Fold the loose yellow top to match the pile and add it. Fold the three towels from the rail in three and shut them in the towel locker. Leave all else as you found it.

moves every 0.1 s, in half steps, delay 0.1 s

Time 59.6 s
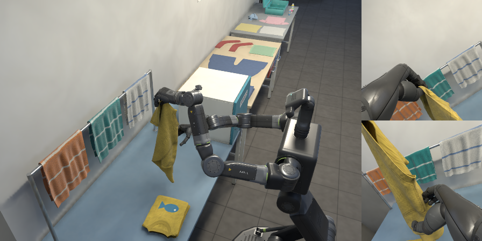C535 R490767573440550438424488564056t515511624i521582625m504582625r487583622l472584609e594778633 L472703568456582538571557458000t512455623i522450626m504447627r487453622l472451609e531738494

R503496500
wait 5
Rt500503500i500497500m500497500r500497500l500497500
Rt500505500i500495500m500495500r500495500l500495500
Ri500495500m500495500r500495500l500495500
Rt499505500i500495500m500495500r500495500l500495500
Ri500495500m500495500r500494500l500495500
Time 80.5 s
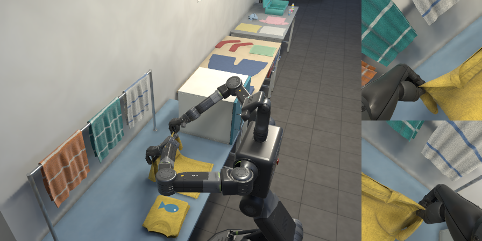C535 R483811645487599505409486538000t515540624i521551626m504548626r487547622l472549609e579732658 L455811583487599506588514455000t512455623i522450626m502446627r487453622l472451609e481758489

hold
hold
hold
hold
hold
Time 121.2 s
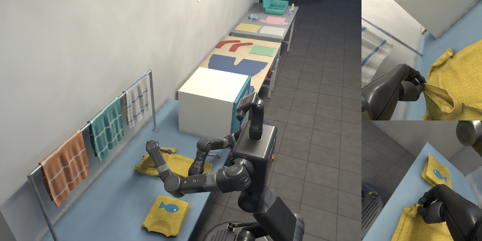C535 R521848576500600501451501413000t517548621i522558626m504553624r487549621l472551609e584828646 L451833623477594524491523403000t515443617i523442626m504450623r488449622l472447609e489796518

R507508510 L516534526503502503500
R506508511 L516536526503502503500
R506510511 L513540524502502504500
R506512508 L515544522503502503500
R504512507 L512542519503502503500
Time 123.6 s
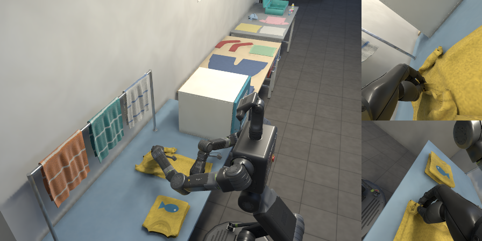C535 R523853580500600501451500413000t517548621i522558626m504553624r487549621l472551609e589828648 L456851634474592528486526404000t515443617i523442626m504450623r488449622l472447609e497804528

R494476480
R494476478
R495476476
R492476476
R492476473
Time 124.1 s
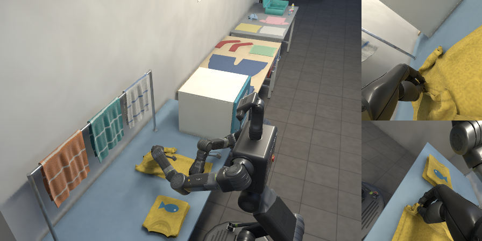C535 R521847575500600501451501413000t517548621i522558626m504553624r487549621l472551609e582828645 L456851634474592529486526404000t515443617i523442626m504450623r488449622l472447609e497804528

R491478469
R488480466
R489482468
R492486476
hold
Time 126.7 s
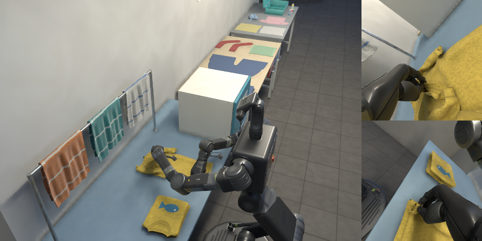C535 R524854581500600501451501413000t516548621i521558626m503553624r487551621l472552609e591828649 L456852634474592529486526404000t515441616i526445625m504449623r487449622l472447609e497804528

R501498501t499476504i501510500m501516502r500517500l500514500 L503504500t500535509i498483502m500484502r500483500l500484500
R501498501497500500500t499473504i501511500m501515502 L501504499t501541510i500480502m500483502
R501498501t499486501i500507500m500507500l501506500 L503502500t502548511i500477503m500484503l501494500
R501498501t500496500m500501500 L501500501t503554511i499474504m500489503
R501496501t500501500 Lt503521503i498491502m501498501
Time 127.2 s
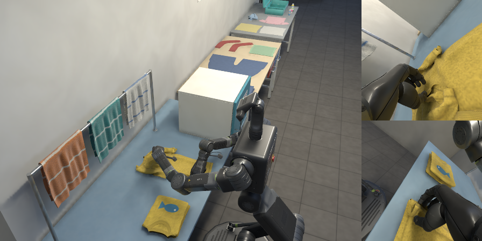C535 R524854582500600499451499413032t515523624i521570625m504570625r487569622l472571610e592828649 L457853635474592528486526404041t515484625i522426625m503430625r487430622l473429610e498804529

R501494501 L501496501t500495500i499503500
R503490500 L503492500t499486500i500507500
R501486499500502500500 L503486500
R500480497500506500500 L501480496
R497470497500508500500 L500468494t500498500
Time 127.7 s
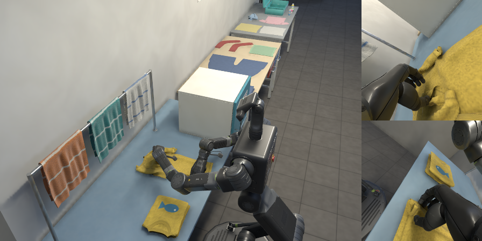C535 R525852582500600499450499413030t515524624i521569625m504569625r487569622l473572610e592827650 L457852635474592529486526404032t515477625i521430625m504430625r487430622l473429610e497804529

R494460497501510501500 L501458490
R490456496501510501500 L501450490
R489456498500512500500 L501448487500500497500
R489462498500514500500 L499450480498496493500
R490466499501516499500 L498452473498492487500e479476475
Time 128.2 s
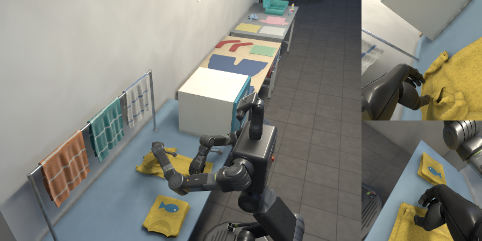C535 R522843582500600499443499418030t515524624i521569625m504569625r487569622l473572610e588826649 L457842633475593528486526404031t515476625i521431625m504430625r487430622l473429610e494801526

R489470500500516500500 L496456461497490483500e478478465
R486470503500518500500 L494454451497492483500
R484472502500518500500 L494458439497492483500
R483470503500518500500 L492454432497490483500
R480474503500518500500 L490454422497490483500
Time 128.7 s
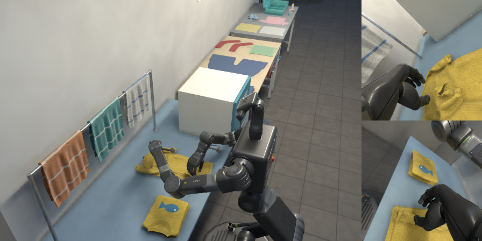C535 R519836583500600499432499427030t515524624i521569625m504569625r487569622l473572610e583826648 L456832622485596525497524403031t515476625i521431625m504430625r487430622l473429610e489797517

R480476506500516500500 L489456415497490483500
R480480506500516500500 L490458414497492486500
R482482508500514500500 L490464420497492486500
R486486506500512500500 L492472432497494489500
R490490505501508501500 L494478448498496490500
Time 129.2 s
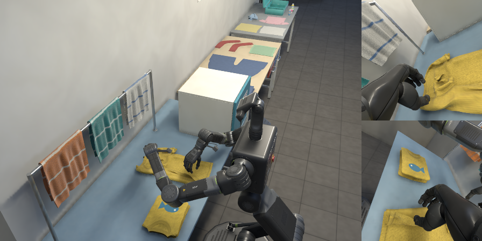C535 R514831584500600499423500437030t515524624i521569625m504569625r487569622l473572610e579825647 L454822603495598521507522403031t515476625i521431625m504430625r487430622l473429610e486794501

R496494502 L499488472
R500496500500502500500
hold
hold
hold
hold
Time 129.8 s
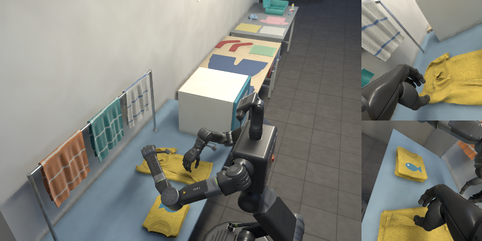C535 R513830585500600499421500439030t515524624i521569625m504569625r487569622l473572610e577824646 L453821598498598521509521403031t515476625i521431625m504430625r487430622l473429610e486794495

hold
R501500501
hold
hold
R503498500
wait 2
B501504500
B505515500
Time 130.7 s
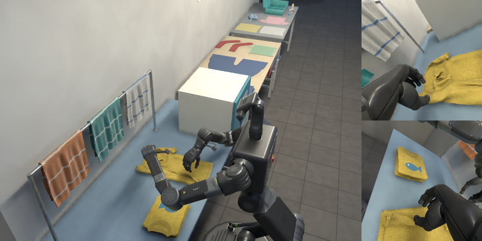C535 R513831585500600499421500439030t515524624i521569625m504569625r487569622l473572610e578824647 L453821598498598521509521403031t515476625i521431625m504430625r487430622l473429610e486794495

B509529501
B511536501
B509530501
B505516500
L512494511
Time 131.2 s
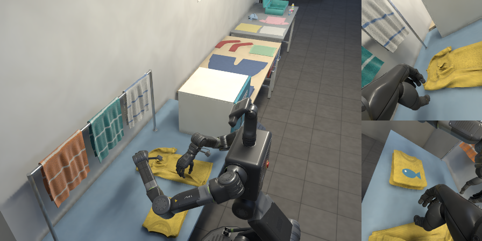C535 R501831572501600500421501439030t515524624i521570625m504569625r487569622l473572610e568824635 L441821584499598522510522403031t515476625i521431625m504430625r487430622l473429610e476794484

R516496515499500501500
hold
hold
hold
hold
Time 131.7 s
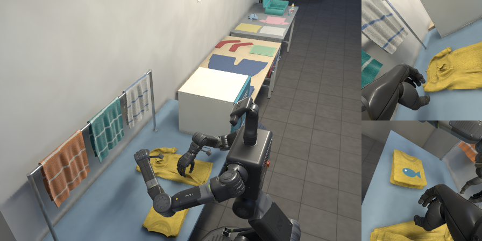C535 R504831575500600499421500439030t515524624i521570625m504569625r487569622l473572610e568824636 L444820587498598520509521403031t515476625i521431625m504430625r487430622l473429610e477794485

hold
hold
hold
hold
R489498509500502500500t500499500m500501500r500501500l500501500 L504498481
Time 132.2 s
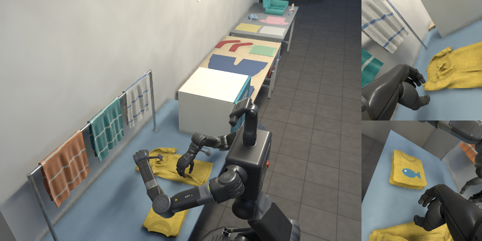C535 R504831574500600500421500439030t515524624i521570625m504569625r487569622l473572610e568824636 L444821587498598521509521403031t515476625i521431625m504430625r487430622l473429610e476794484

R474498522501504499500t500498500i500502500m500503500r500503500l500503500 L506498462499498499500
R454498537503506500500 L511498439497496500500
R444498548503506500500t500498500i500503500r500503500 L515498426496494499500
R434498559503508500500t500497500i500503500m500502500r500503500l500502500 L523498417494494500500
R431496564504510498500m500502500 L529496417494492500500
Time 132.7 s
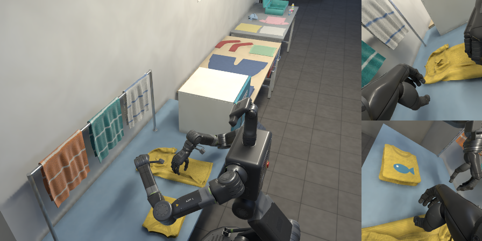C535 R494831582501600501419501442035t515522624i521572625m504572626r487573622l472575610e566822637 L445821575498598519512519403031t515476625i521431625m504430625r487430622l473429610e478794475

R437498564506512500500t500496500i500503500m500504500r500503500l500504500 L536498427493492499500
R444498563506510500500m500502500l500503499 L540498436494492497500
R454498561504508501500t500497500i500503500m500503500r500502500l500503499 L549498453496498499500
R462498558 L554498466497502500500
R469500559504500501500i500501500m500501500l500501500 L562500478497508500500
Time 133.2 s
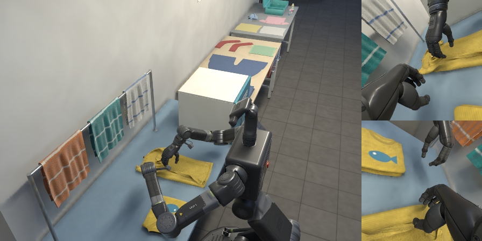C535 R479831598502600504414504448045t515517624i521577625m504577626r487577622l472579609e560816640 L456821558497599515516515402031t515476625i521431625m504430625r487430622l473429610e483793456

R472500559 L565502487499510499500
R475500559504496501500 L571506495499514499500
R476502557 L572508502500514500500
R479504557503496503500 L580510512500514500500e504506496
R482506557503496503500 L583514520500512500500
